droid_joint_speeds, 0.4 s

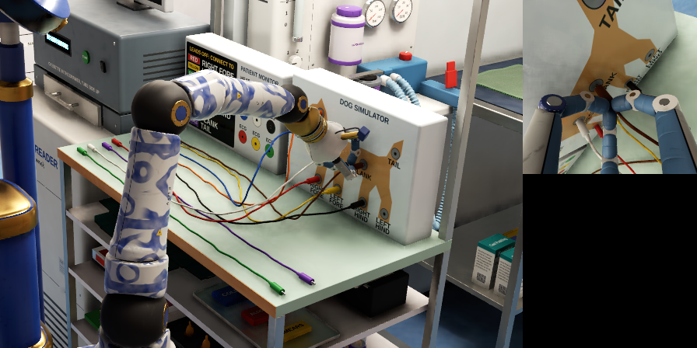R joints -47 13 -36 96 -6 27 -162, 645 127 136, 73 1 -68, -68 -2 -73, 4, tips 0 -10 131, 10 5 134, -8 5 134. Torso joints 369. Base. Camera -536 -1068 842, 57 72 -40, 80 -60 5

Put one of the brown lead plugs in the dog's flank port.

[-0.27, -0.02, -0.25, 0.23, -0.36, -0.43, 0.37, 0.97, 0.000, 0.000, 0.000, 0.007, 0.004, 0.003, -0.010, 0.006, 0.003, 0.000, 0.000, 0.000, 0.000]
